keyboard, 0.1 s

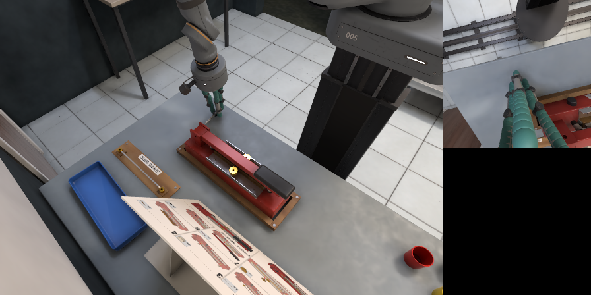R -32 633 630, 10 99 8, 97 -8 -23, 20. Base. Camera 665, -2 80 59, 100 3 0

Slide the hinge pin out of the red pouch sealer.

> f4 x9
